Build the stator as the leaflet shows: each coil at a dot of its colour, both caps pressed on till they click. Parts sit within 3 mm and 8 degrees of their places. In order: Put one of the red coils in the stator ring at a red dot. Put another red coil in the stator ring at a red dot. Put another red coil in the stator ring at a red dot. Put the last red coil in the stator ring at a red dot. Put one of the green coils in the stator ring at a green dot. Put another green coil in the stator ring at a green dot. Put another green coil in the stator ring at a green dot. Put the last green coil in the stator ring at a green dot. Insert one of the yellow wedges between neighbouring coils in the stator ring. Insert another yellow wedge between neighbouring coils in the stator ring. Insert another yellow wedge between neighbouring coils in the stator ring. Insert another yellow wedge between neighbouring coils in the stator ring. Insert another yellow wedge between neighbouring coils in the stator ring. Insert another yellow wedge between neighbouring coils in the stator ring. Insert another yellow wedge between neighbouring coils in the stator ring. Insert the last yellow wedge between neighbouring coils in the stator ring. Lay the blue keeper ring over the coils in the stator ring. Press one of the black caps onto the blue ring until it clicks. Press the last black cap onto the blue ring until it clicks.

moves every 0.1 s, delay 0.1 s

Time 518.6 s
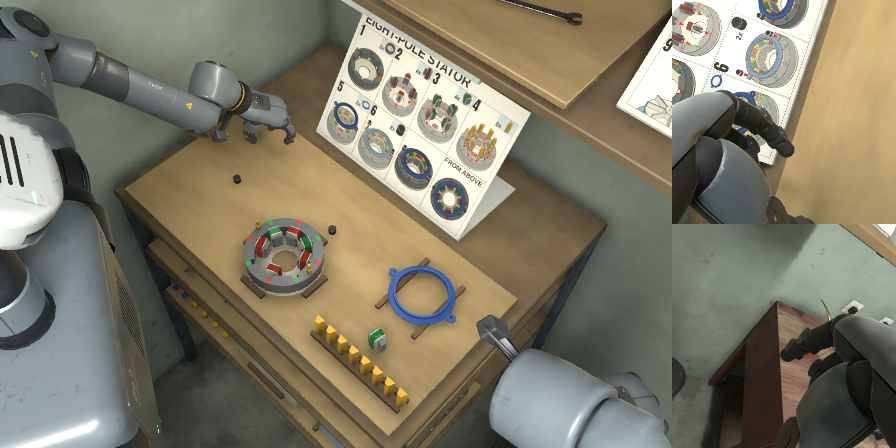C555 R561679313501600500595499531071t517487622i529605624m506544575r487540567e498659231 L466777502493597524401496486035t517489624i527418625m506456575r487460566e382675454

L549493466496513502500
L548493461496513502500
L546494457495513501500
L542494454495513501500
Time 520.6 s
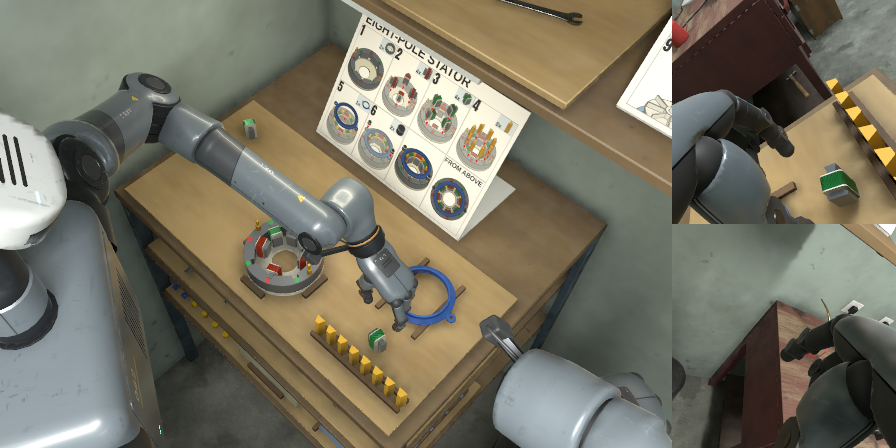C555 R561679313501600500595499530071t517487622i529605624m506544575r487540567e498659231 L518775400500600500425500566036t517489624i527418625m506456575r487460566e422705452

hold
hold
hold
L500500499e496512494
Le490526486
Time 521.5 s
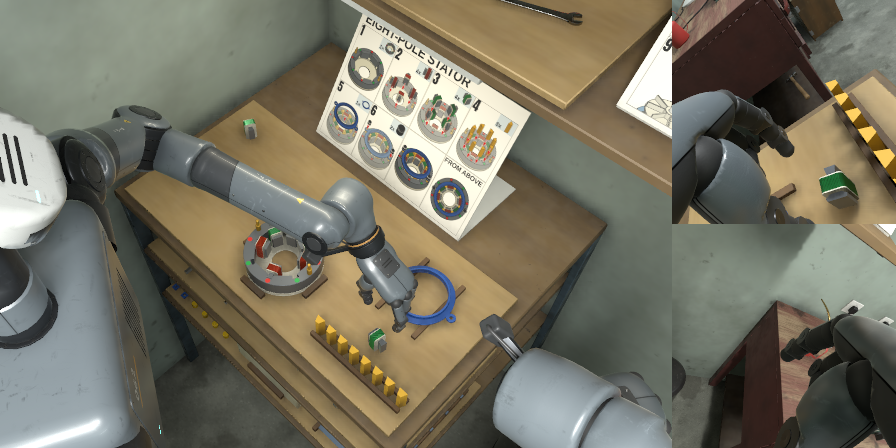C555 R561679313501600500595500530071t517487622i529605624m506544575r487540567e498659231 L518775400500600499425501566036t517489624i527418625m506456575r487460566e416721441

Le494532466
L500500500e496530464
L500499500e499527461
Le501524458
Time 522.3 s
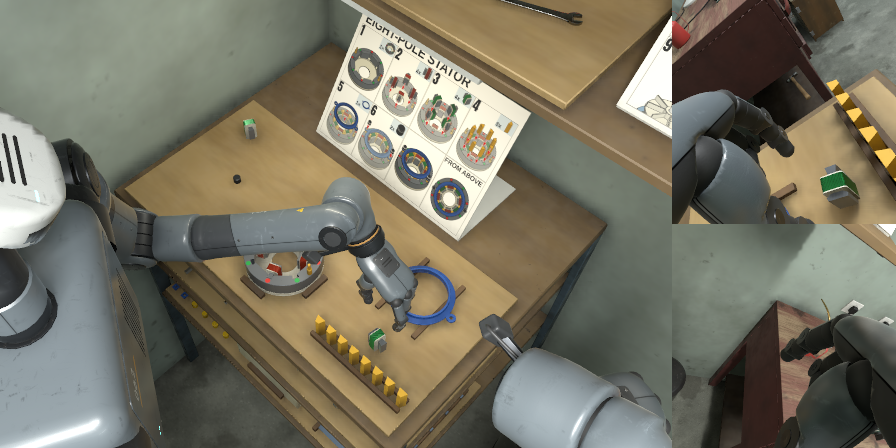C555 R561679313501600500595500530071t517487622i529605624m506544575r487540567e498659231 L518775400500600499424501566036t517489624i527418625m506456575r487460566e415741411

L500500500e511506460
Le507502478
hold
hold
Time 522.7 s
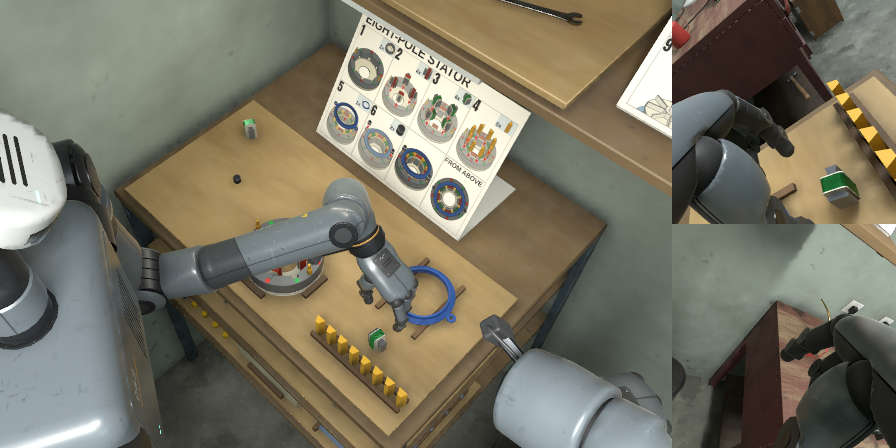C555 R561679313501600500595500530071t517487622i529605624m506544575r487540567e498659231 L518775400500600499424501566036t517489624i527418625m506456575r487460566e419744395

hold
L500511500e496500507
L500521499e493499512
L499516500e494499509
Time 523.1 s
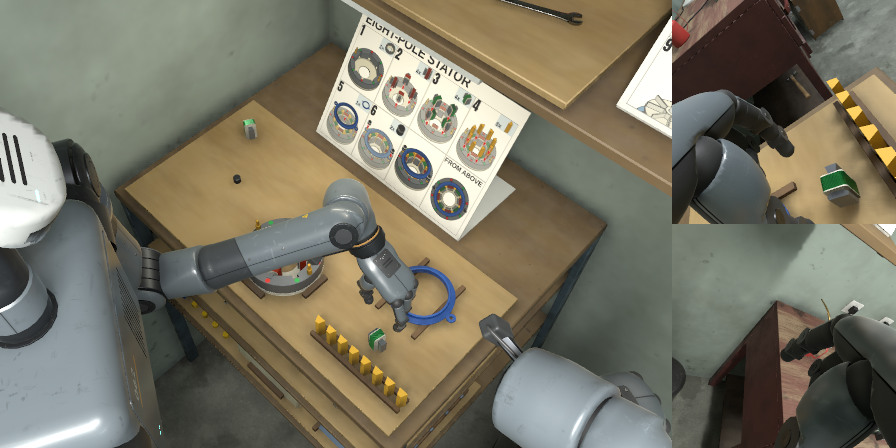C555 R561679313501600500595499530071t517487622i529605624m506544575r487540567e498659231 L518777400500600500425500566036t517489624i527418625m506456575r487460566e418744396

hold
hold
hold
L498505489501501500500t500497500i500503500e494500507
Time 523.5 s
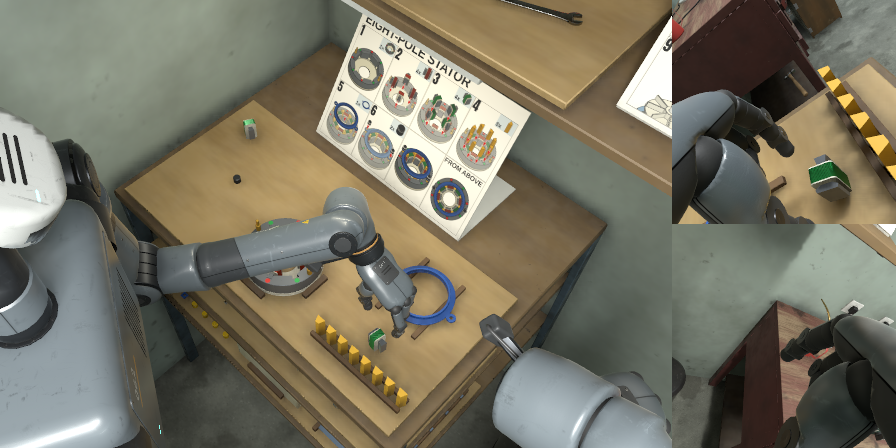C555 R561679313501600500595499530071t517487622i529605624m506544575r487540567e498659231 L518781400500600500425500566036t517489624i527418625m506456575r487460566e417744399

L496511480t500495500i499505500e489499513
L496515485e490498515
L498515494t500496500i499505500e495498509
L500512499t500497500i499505500
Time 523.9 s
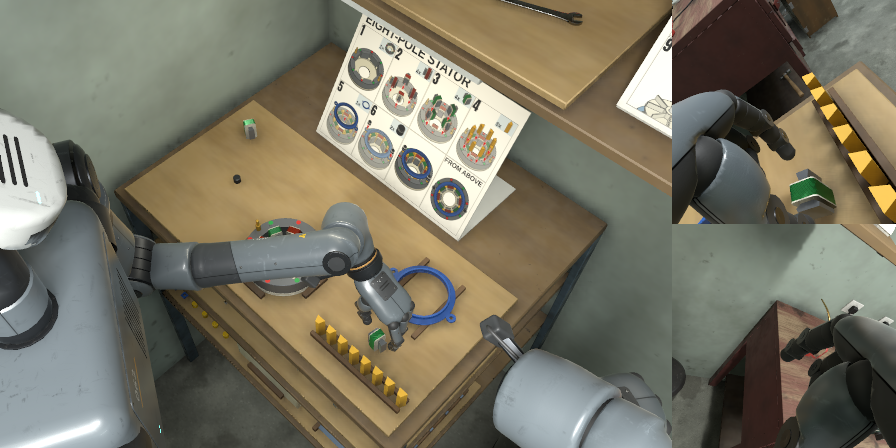C555 R561679313501600500595499530071t517487622i529605624m506544575r487540567e498659231 L517785395500600501425499566030t517485624i526422625m506456575r487460566e413743403

L500508500t500497500i499505500
Lt500496500i499506500
Lt500496500i499506500
Lt500496500i499506500
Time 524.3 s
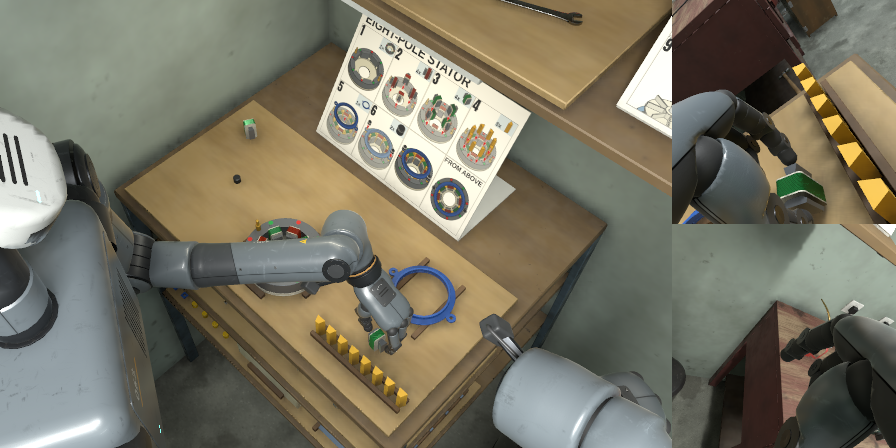C555 R561679313501600500595500530071t517487622i529605624m506544575r487540567e498659231 L517789394500600500425500566022t517481624i526430625m506456575r487460566e413743404

Lt500496500i499506500
Lt500499500i500502500
Lt501493499i500508498m500500499r500500499
Lt501486497i499514495m500500497r500500497
Lt502481495i499518493
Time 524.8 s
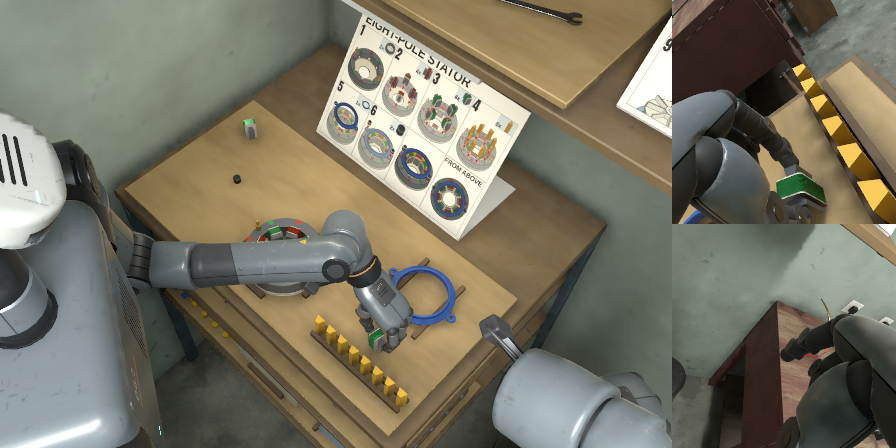C555 R561679313501600500595499530071t517487622i529605624m506544575r487540567e498659231 L517789394500600500425500566018t517479624i525434625m506456574r487460566e413743404

L500497500m500500497r500500497
L499493501t503481496i498518494m500500497r500500497
L495485505500501500500m500500497r500500497
L489478510500502500500m500500497r500500497
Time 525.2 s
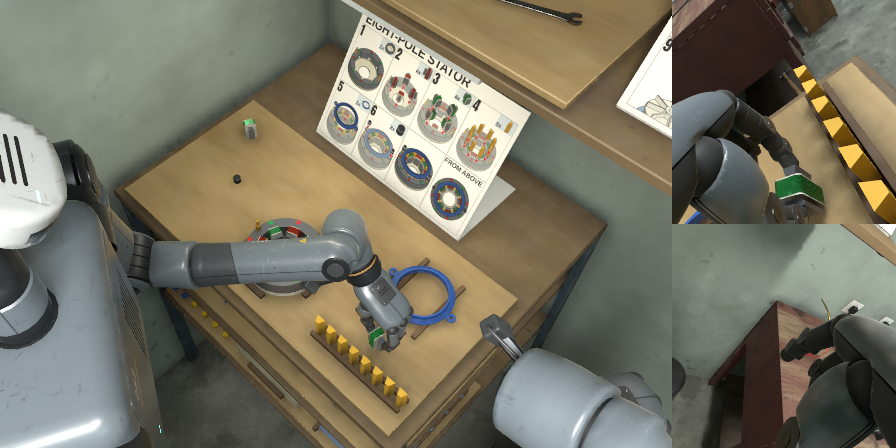C555 R561679313500600500595500530071t517487622i529605624m506544575r487540567e498659231 L517787395500600500425500566016t515478623i525435625m506456570r487460562e412743404

L477475521500504500500
L465476531499505500500i498519494m500500497r500499497
L458478536499506500500
L456479539500506500500t504481496m500500497r500499498e470491514
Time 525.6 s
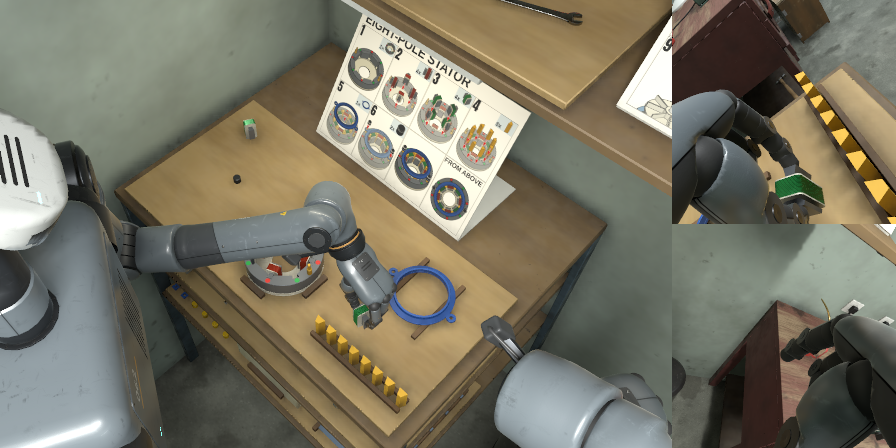C555 R561679313500600500595500530071t517487622i529605624m506544575r487540567e498659231 L505777405500600500429500571016t515477623i525434625m506456567r487459558e402740411

L456480540500506501500e471490512
L456483539500507501500e472488513
L459493536500507501500t505481495m500499499r500499499e474489510
L465504532500505501500
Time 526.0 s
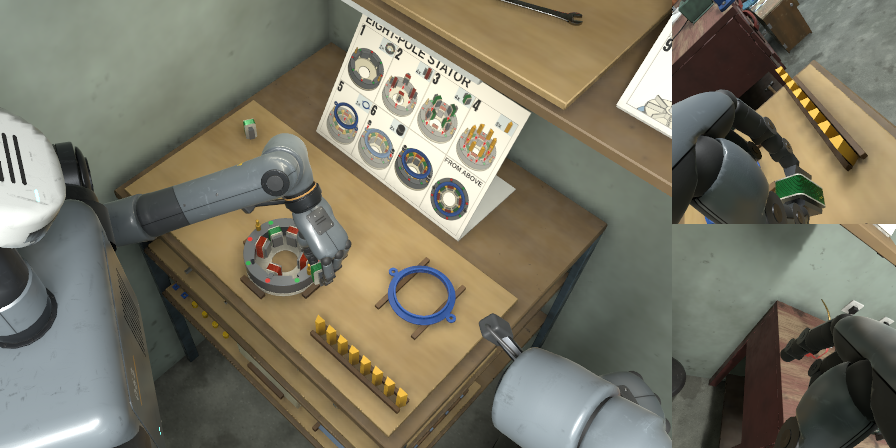C555 R561679313500600500595500531071t517487622i529605624m506544575r487540567e498659231 L488769420501600501436500576016t515478624i525435625m506456564r487458557e392737415

L479516520499503500500
L491522508
L498516501500500501500
L500505500501500501500
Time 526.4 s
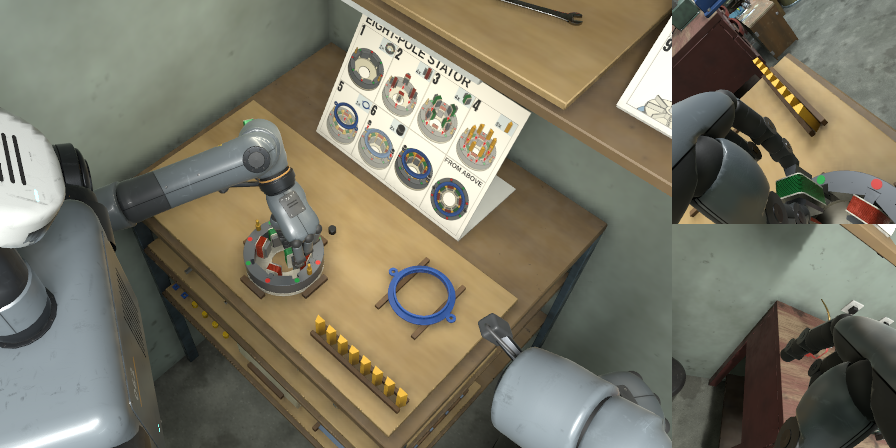C555 R561679313501600500595499530071t517487622i529605624m506544575r487540567e498659231 L478776429501600499440501580016t516478623i525434625m506455564r486457556e385735415

hold
hold
L498504500500499500500
L497508500499499499500
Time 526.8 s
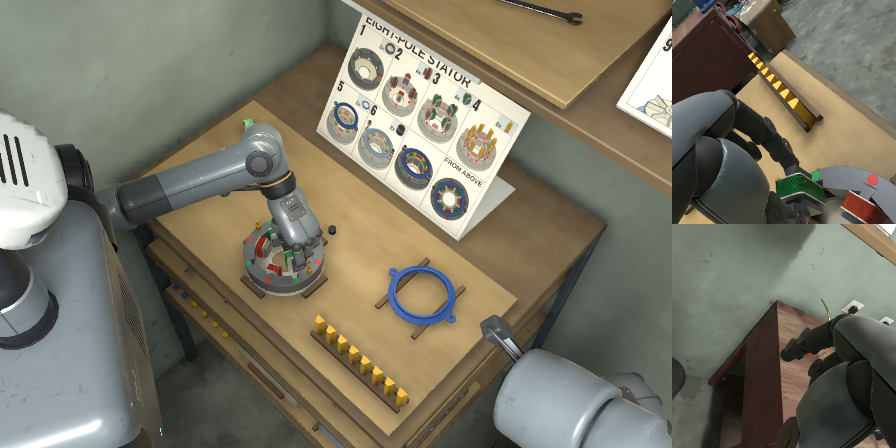C555 R561679313501600500595499530071t517487622i529605624m506544575r487540567e498659231 L478777429500600500440500580016t516477623i525434625m506455564r486457556e385735415

L498508500497499498500
L499506501495499497500
L499505501492500497500
L499504502491500497500
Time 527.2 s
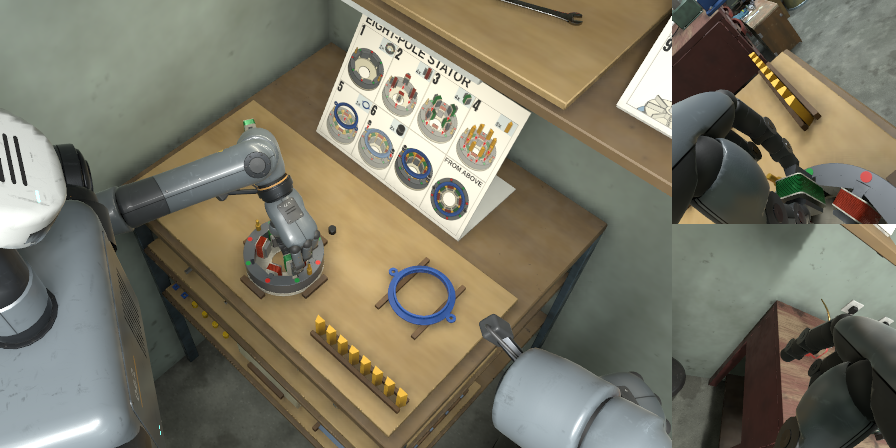C555 R561679313501600500595499530071t517487622i529605624m506544575r487540567e498659231 L478780429503600496439505579016t516478623i525434625m506455564r486457556e385735414

L500503501494500497500
L500502500
L500501500
hold
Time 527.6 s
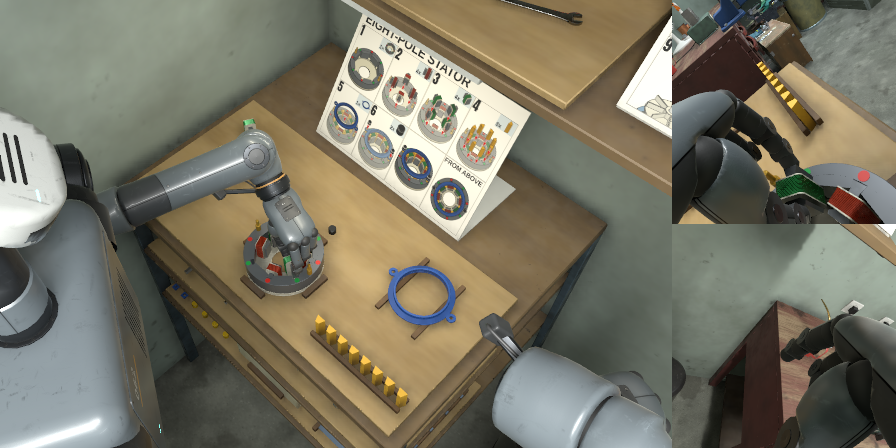C555 R561679313501600500595499530071t517487622i529605624m506544575r487540567e498659231 L477782429506599487439514578017t516478623i525435625m506455564r486457556e385735413

L500500500
L499500500
L500500499502500501500
L501499499505500502500
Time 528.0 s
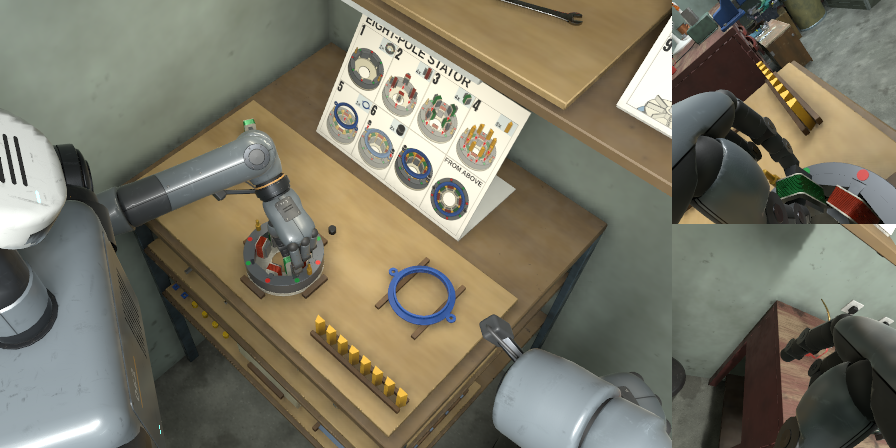C555 R561679313501600500595500530071t517487622i529605624m506544575r487540567e498659231 L477782429506599488439514578017t516478623i525435625m506455564r486457556e385735414

L501499498508500504500
L501500496509500504500
L501500498507500502500
hold
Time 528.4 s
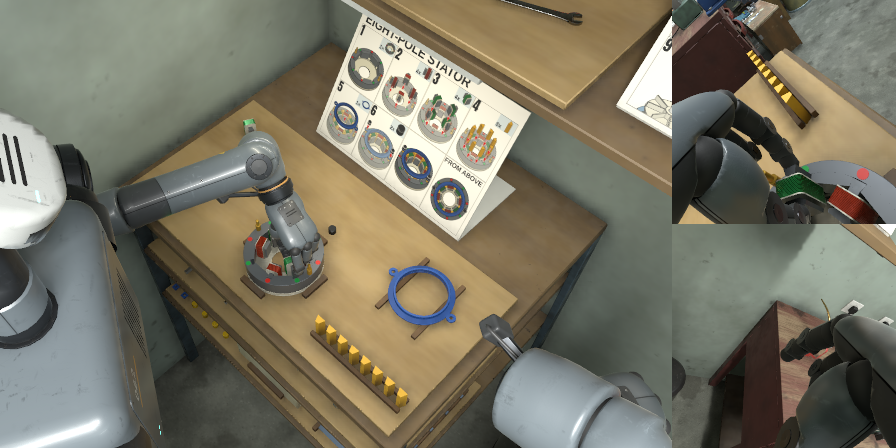C555 R561679313501600500595499530071t517487622i529605624m506544575r487540567e498659231 L478782429502600498439503579016t516478623i525435625m506455564r486457556e385735414

hold
hold
hold
L500502500
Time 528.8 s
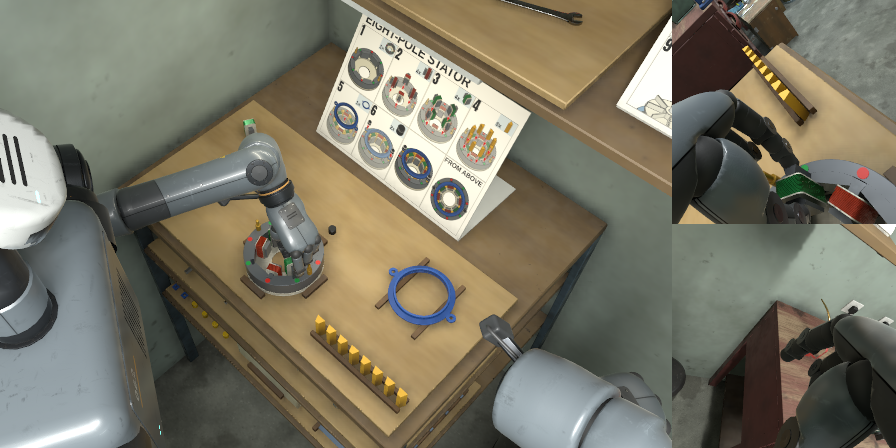C555 R561679313501600500595499530071t517487622i529605624m506544575r487540567e498659231 L478782429501600500439501579016t516478623i525434625m506455564r486457556e384735414

L500505499
L500506499
L500505500
L500503500
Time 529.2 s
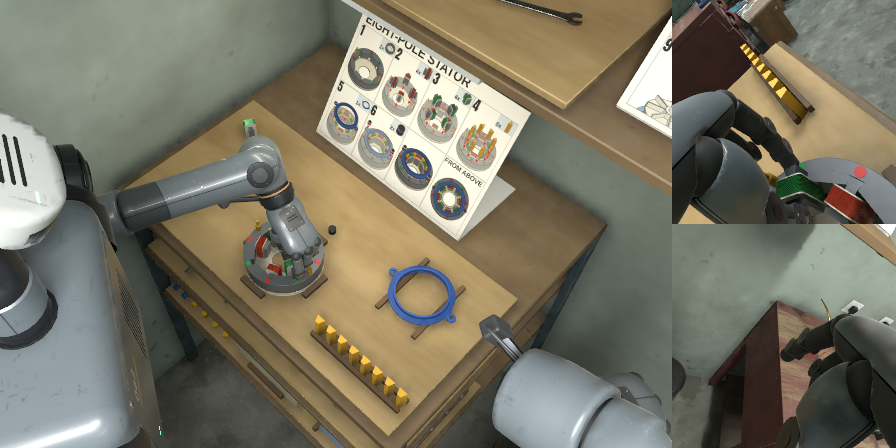C555 R561679313501600500595499530071t517487622i529605624m506544575r487540567e498659231 L478784428501600500439501579016t516478623i525434625m506455564r486457556e384735414

hold
hold
L500501500t504486497i499515495
Lt501495500i499505499
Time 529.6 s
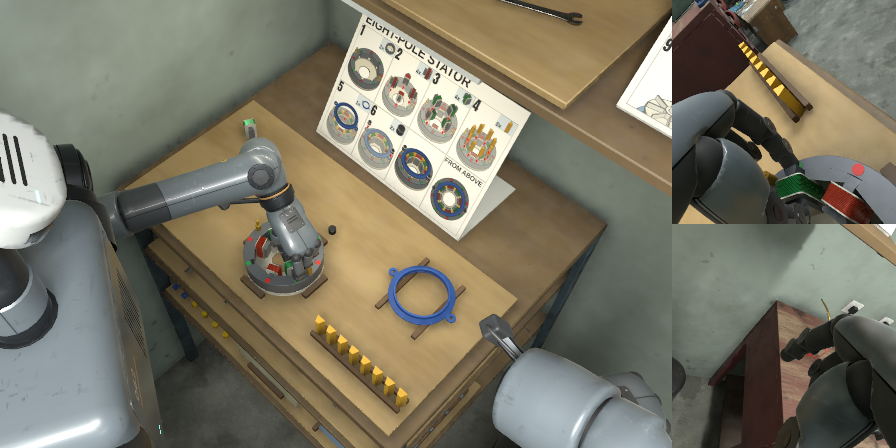C555 R561679313501600500595499530071t517487622i529605624m506544575r487540567e498659231 L478784428501600500439501579016t516478623i525434625m506455564r486457556e384735414

Lt500501500i500499500
L500499500
L500493500t500501500i500498500
L499487501t500502500i500498500
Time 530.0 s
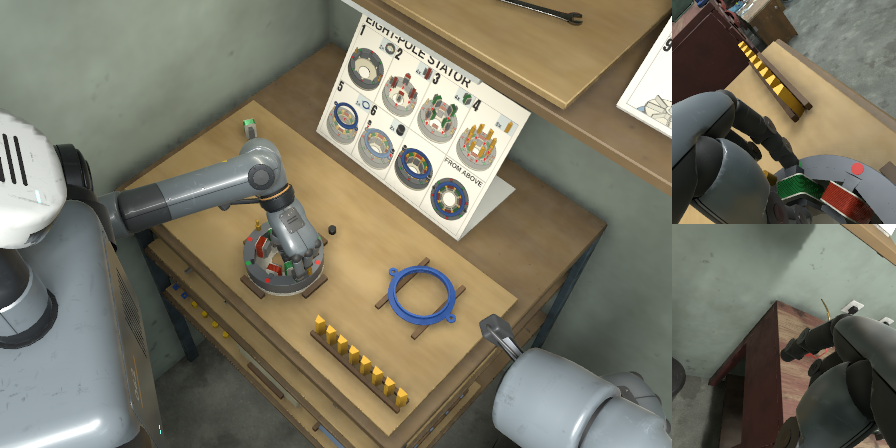C555 R561679313501600500595499530071t517487622i529605624m506544575r487540567e498659231 L478784428501600500439501579019t516480624i525433625m506455564r486457556e384735414

L495488505500500501500t500504500i501493500m500501504r500501504
L491493509t500502500m500500506r500502506
L493499509t501500500m500500506r500502507
L497503505m500500506r500501505
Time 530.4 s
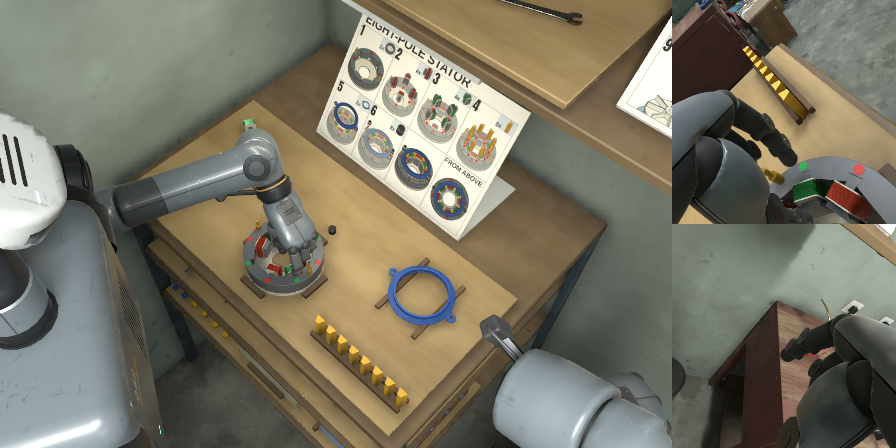C555 R561679313501600500595500530071t517487622i529605624m506544575r487540567e498659231 L476780430501600500439500579024t516482624i526427625m506456567r487459560e383734415

L500504501m500501505r500500504e502502497
L501503499t500499500m500501504
L501502498r500500502
L500503499
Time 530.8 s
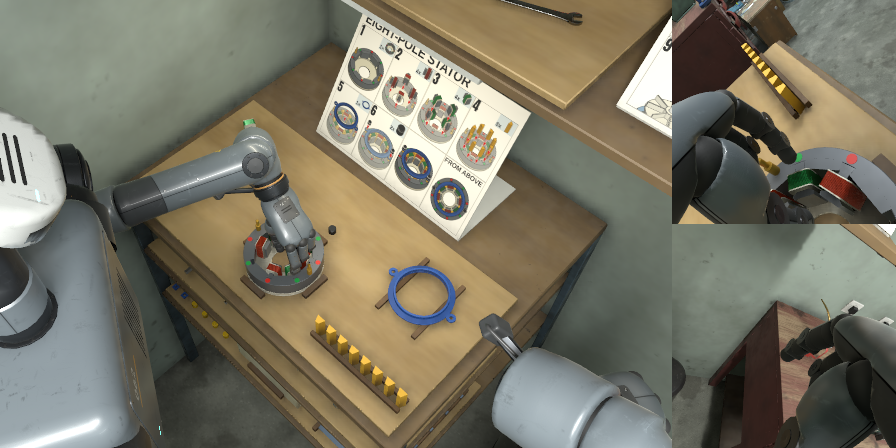C555 R561679313501600500595499530071t517487622i529605624m506544575r487540567e498659231 L475782432501600500439500579024t517481624i526426625m506456574r487460566e383734414

L499505500
L499506501
L500507501
L500508501
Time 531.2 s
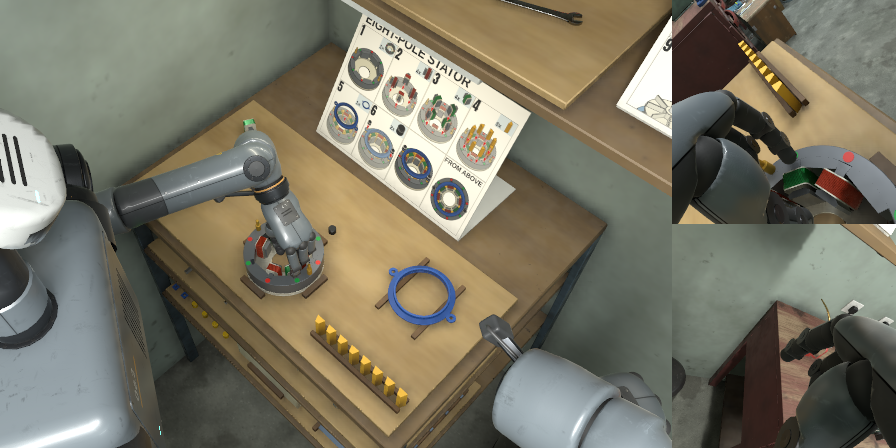C555 R561679313501600500595499530071t517487622i529605624m506544575r487540567e498659231 L475784432500600500439500579023t517481624i526426625m506456575r487460567e384734414

hold
hold
hold
hold
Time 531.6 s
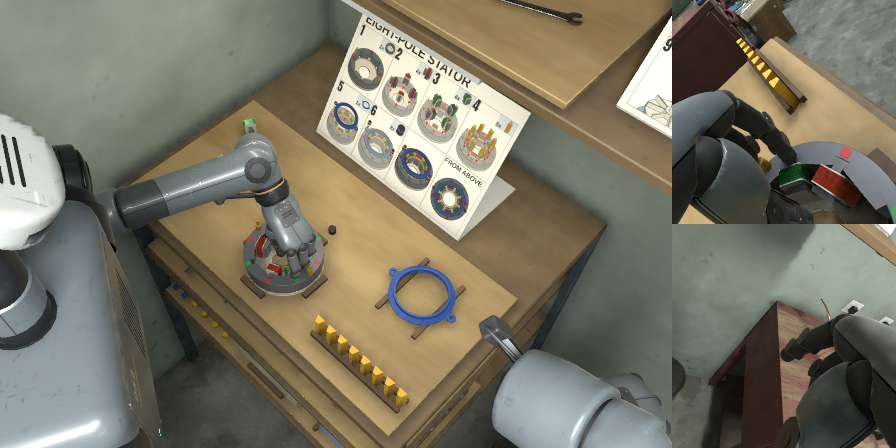C555 R561679313501600500595499530071t517487622i529605624m506544575r487540567e498659231 L475785432501600500439501579023t517481624i526426625m506456575r487460567e384735414

L499488501t500505500i501495500
L498475505501498500500
L493474522503490500500t500504500
L487481541504481501500i500499500
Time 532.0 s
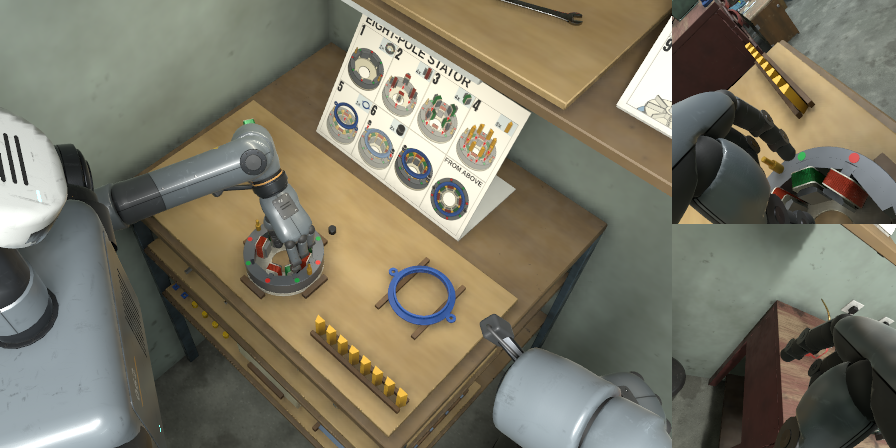C555 R561679313500600500595500530071t517487622i529605624m506544575r487540567e498659231 L474777436501600502434499575030t517485624i526421625m506456575r487460567e382733415

L483490552505476501500e491498496
L482497555506474501500i500501500e494500494
L481501557507473500500e495500494
L481504557507474499500e497500495
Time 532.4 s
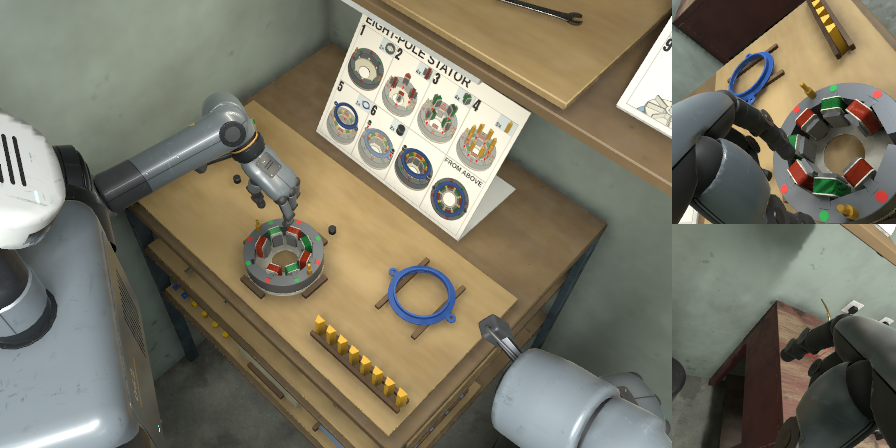C555 R561679313501600500595499530071t517487622i529605624m506544575r487540567e498659231 L466775460498600510411494544030t517486624i526422625m506456575r487460567e379733413

L481505557508474499500e500502496
L482505556508474498500
L482505557508474497500
L481505558509474497500
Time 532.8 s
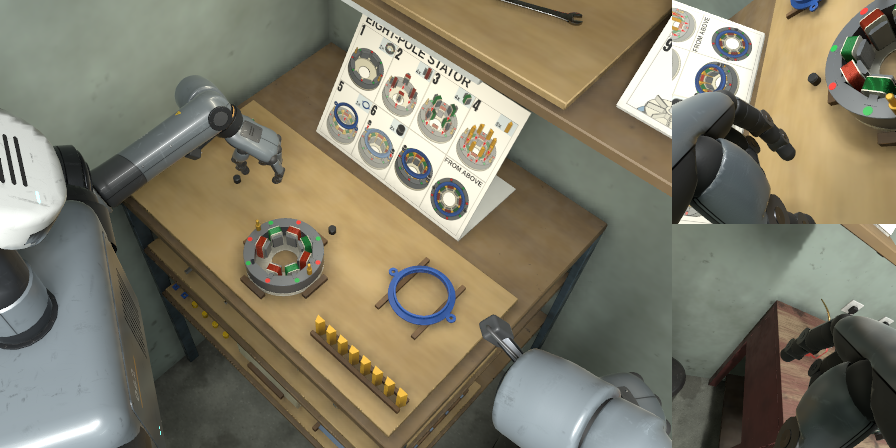C555 R561679313501600500595499530071t517487622i529605624m506544575r487540567e498659231 L458777485495598518400494506030t517486624i526422625m506456575r487460567e380734413

L481505557509474497500
L482505556509474496500
L483505554509475495500
L485504550508478495500
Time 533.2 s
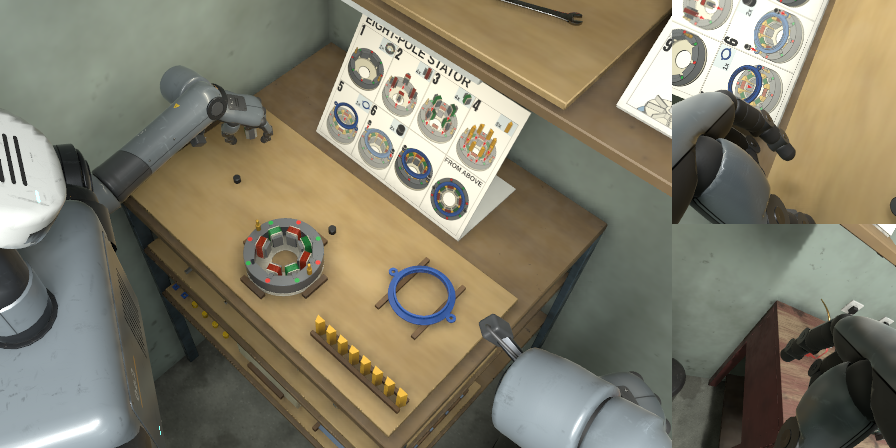C555 R561679313501600500595499530071t517487622i529605624m506544575r487540567e498659231 L450779510493596527405502467030t517486624i526422625m506456575r487460567e386735414

L487503541507482496500e521505504
L490503532506486497500
L495502517504492499500
hold
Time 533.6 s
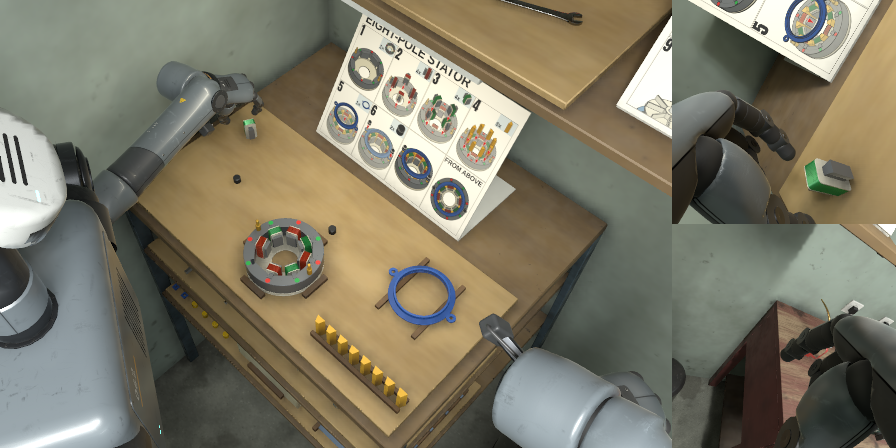C555 R561679313501600500595499530071t517487622i529605624m506544575r487540567e498659231 L445780524491594532415509449030t517486624i526422625m506456575r487460567e393737416

hold
L501500499501500500500
hold
L502501500t500497500i500503500
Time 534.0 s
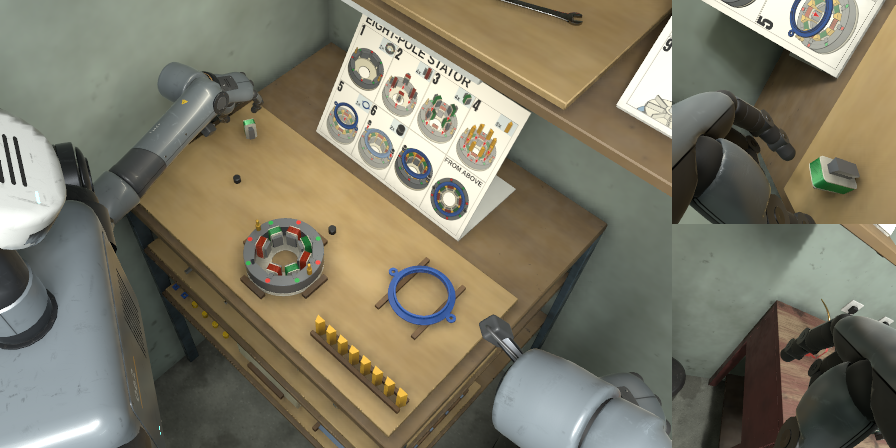C555 R561679313501600500595499530071t517487622i529605624m506544575r487540567e498659231 L446780524491594533415510448030t517486624i526422625m506456575r487460567e393737416

L509505499t500495500i500506500
L516510497t500495500
L513513497t500495500i499506500
L505514498t500496500i500506500
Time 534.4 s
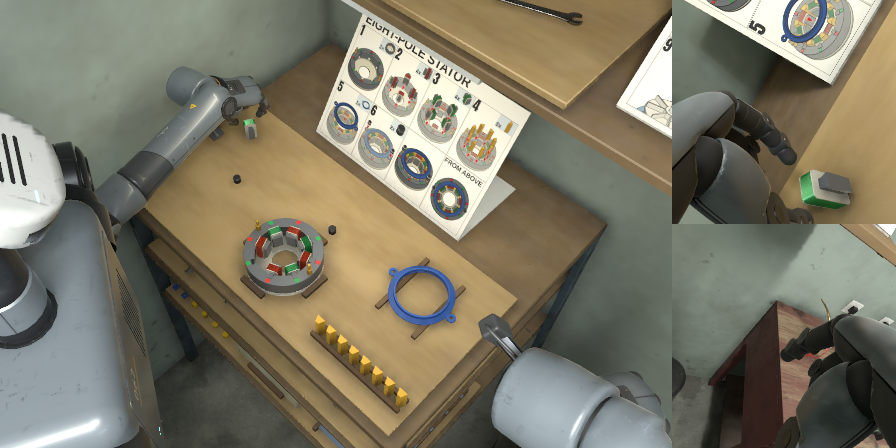C555 R561679313501600500595499530071t517487622i529605624m506544575r487540567e498659231 L450783523491594533415510449023t517481624i526428625m506456575r487460567e395737416

L500511499t500496500i500506500
L499507500t500496500i500506500
L499504500t500495500i500506500
Lt500495500i500506500
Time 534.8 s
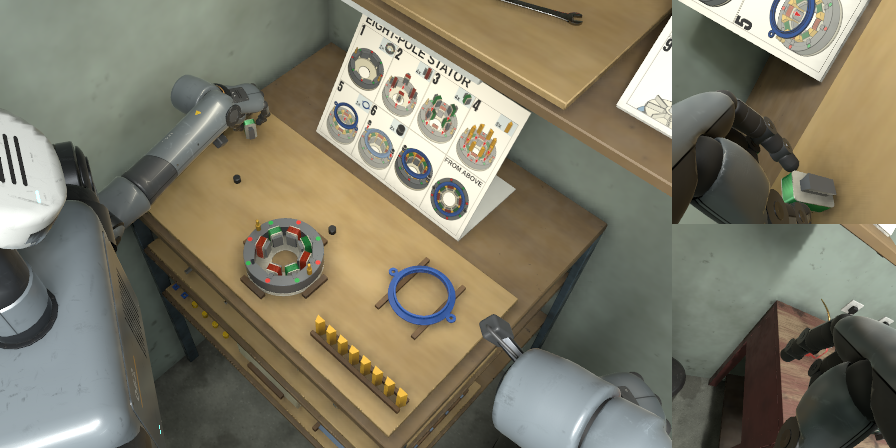C555 R561679313501600500595499530071t517487622i529605624m506544575r487540567e498659231 L450787523491594533415510449014t517476624i525435625m506456575r487460567e397738416

Lt500495500
Lt500497499i499505498
Lt501490497i499512496m500500498r500500498
Lt502483495i499518493m500500497r500500497
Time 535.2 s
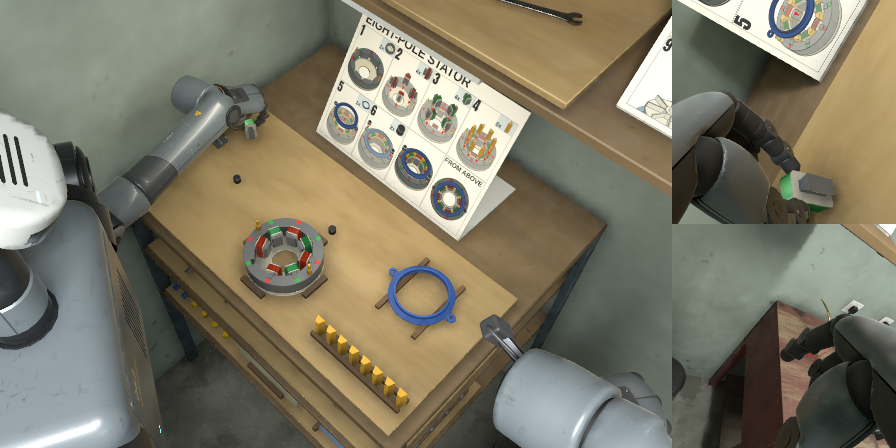C555 R561679313501600500595500530071t517487622i529605624m506544575r487540567e498659231 L450787523491594533415510449010t516474624i525438625m506456574r487460566e397738416

Lt502481495i498518493m500500497
L500499500t503481495i499519493m500500497r500500497
L500497500m500500497r500500497
L501493499500501500500m500500497r500500497
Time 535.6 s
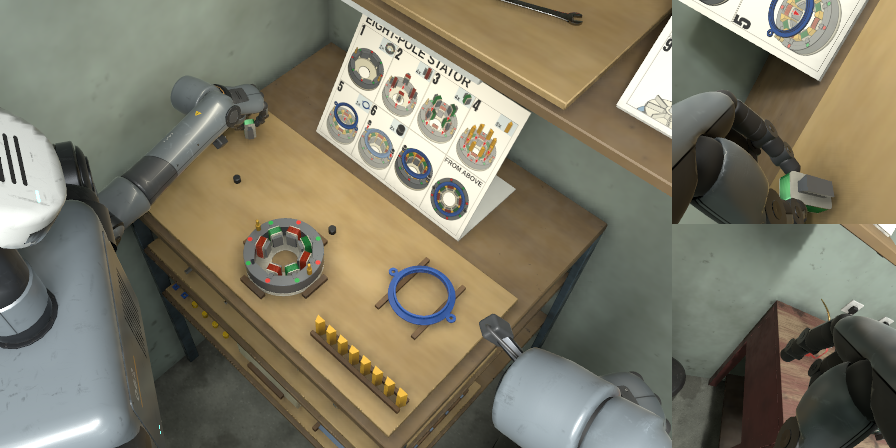C555 R561679313501600500595499530071t517487622i529605624m506544575r487540567e498659231 L450787523491594533415510449009t515473623i525439625m506456571r487460563e397738416

L501486494499503500500m500500497r500500497
L502480486498507500500
L503479471497514500500t505481495m500500497r500499497
L504482456496521500500
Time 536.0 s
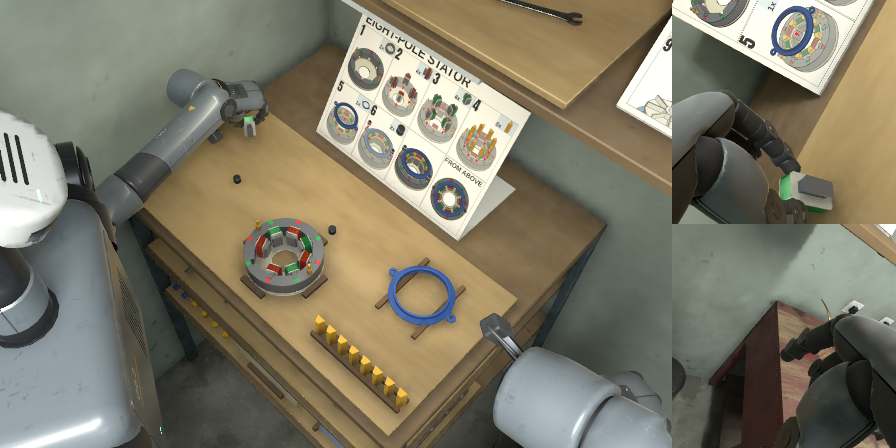C555 R561679313500600500595500530071t517487622i529605624m506544575r487540567e498659231 L451781518493594532411509455009t515473623i525439625m506456567r487460559e393737415

L505485448496525500500e468494487
L506486444496526500500m500499498r500499499
L507488443496527500500
L507488444497528499500
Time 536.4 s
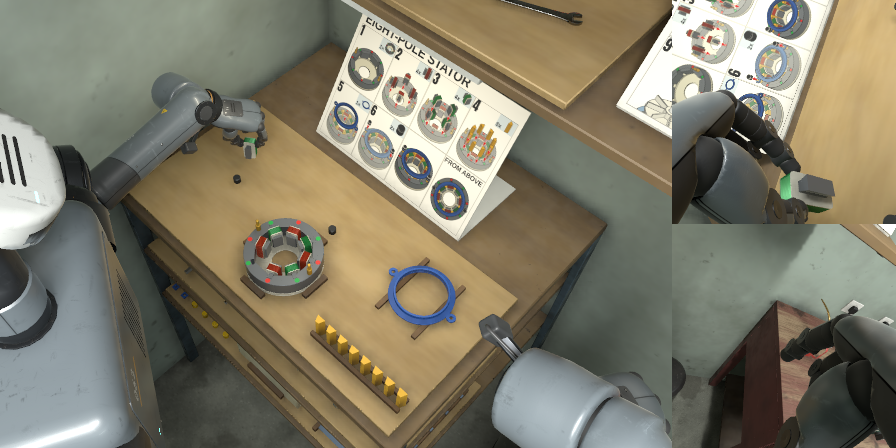C555 R561679313501600500595500530071t517487622i529605624m506544575r487540567e498659231 L454775495503596528401507490010t516473624i525439625m506456565r487458557e380735409

L506487444497528499500
L506487443498528499500e481491491
L507487442499528498500
L507488443500527497500
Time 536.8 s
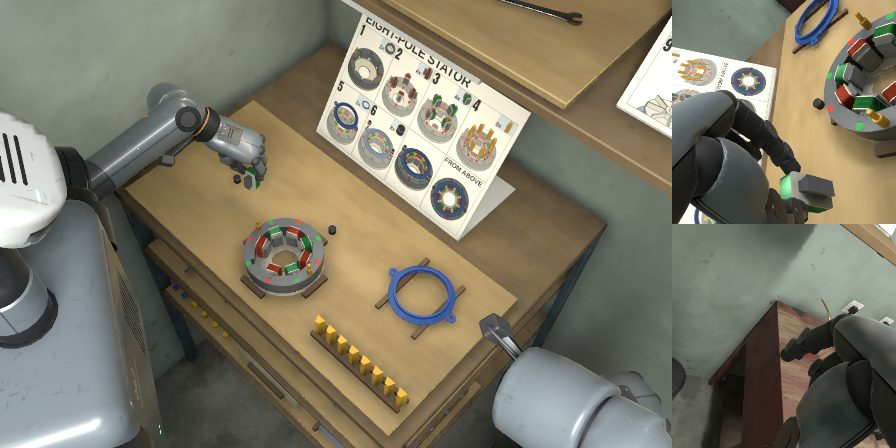C555 R561679313501600500595500530071t517487622i529605624m506544575r487540567e498659231 L457769471515596523405508531010t516473624i525439625m506455564r487458557e369730405

L507492442501528497500
L507497443501528497500
L506505449502525497500
L505512458502520497500
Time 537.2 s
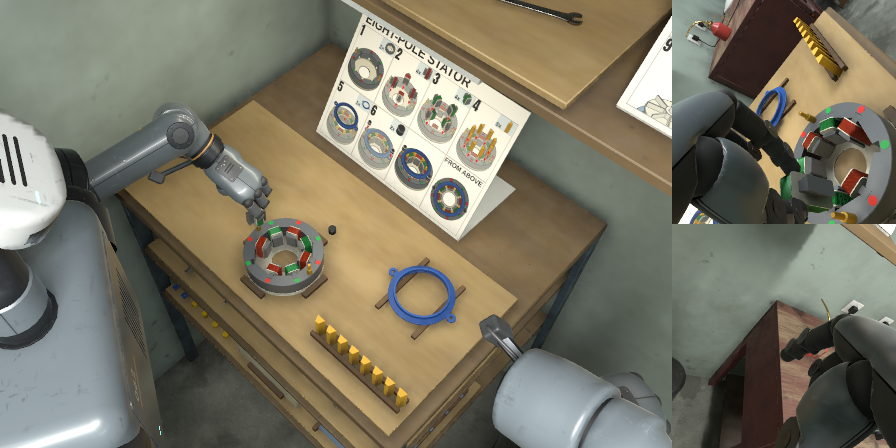C555 R561679313501600500595500530071t517487622i529605624m506544575r487540567e498659231 L460767446527595517426510566010t516473624i525439625m506455564r487458557e363727402

L503518472501513498500
L501520486500507499500e503503495
L500513495
hold
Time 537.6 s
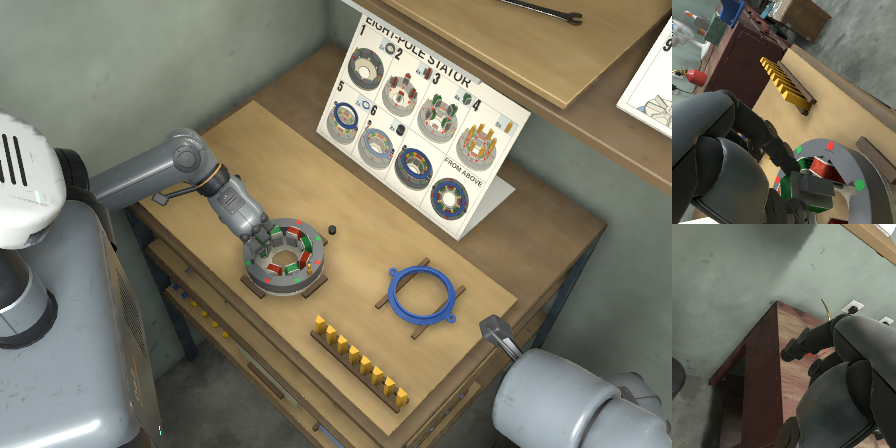C555 R561679313501600500595500530071t517487622i529605624m506544575r487540567e498659231 L462775435532594513439510578010t516473624i525439625m506455564r487458557e362726399

L500500500
hold
L500500500
L499506499500499499500
L499511498500497499500
L499510498
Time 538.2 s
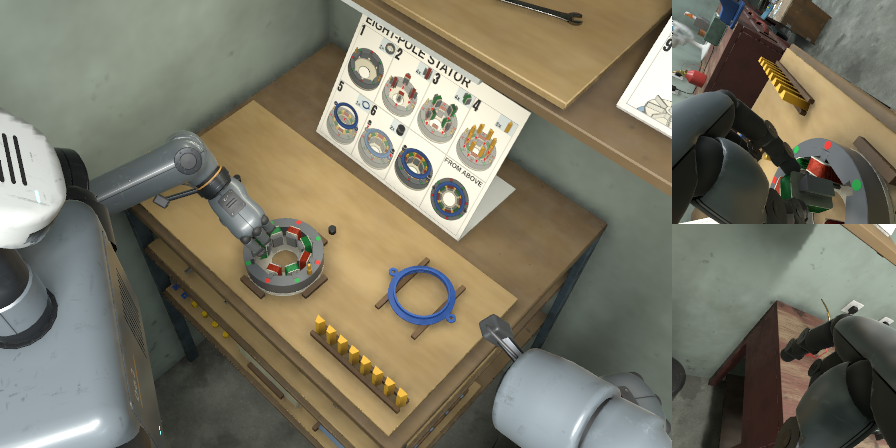C555 R561679313501600500595500530071t517487622i529605624m506544575r487540567e498659231 L462776435532594513438510578010t516473624i525439625m506455564r487458557e362727398

L499507499
L500504499
L500503499
L500502500t505481494r500499499
